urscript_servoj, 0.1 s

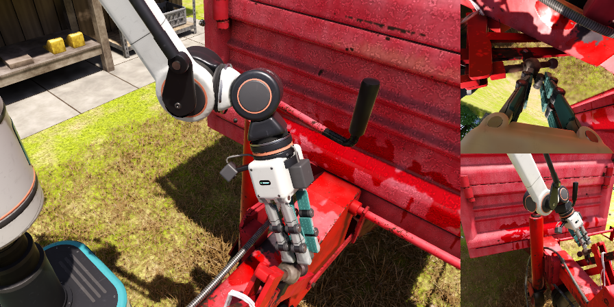R joints 62 56 147 -22 67 24, 306 -704 865, -12 -50 -86, 98 10 -20, 22. Torso joints 167. Camera -28 -840 1329, 59 51 -63, 66 -75 2
servoj([1.0846, 0.9751, 2.5735, -0.3775, 1.1758, 0.4135])
rq_move(208)
set_torso([0.167])

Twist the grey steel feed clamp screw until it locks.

servoj([1.0593, 0.9849, 2.6234, -0.4699, 1.1335, 0.6116])
rq_move(255)
